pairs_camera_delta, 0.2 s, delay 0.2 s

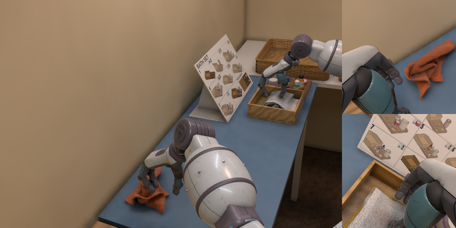R 470 -92 1687, 16 87 46, -87 -10 48, 46, tips 21 25 153, 30 91 155, 6 92 154. L -19 221 1120, 8 86 50, 91 13 -38, 52, tips 21 -22 153, 30 -94 155, 6 -94 155. Camera 1693, -8 -86 -50

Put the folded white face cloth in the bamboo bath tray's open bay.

R: position x=-1 y=-10 z=-5 grip=-1 thumb thumb_x=+0 thumb_y=-1 thumb_z=+0 index index_x=+0 index_y=+0 index_z=+0 middle middle_x=+0 middle_y=+0 middle_z=+0 | L: grip=+1 thumb thumb_x=+0 thumb_y=+0 thumb_z=+0 index index_x=+0 index_y=+0 index_z=+0 middle middle_x=+0 middle_y=+0 middle_z=+0
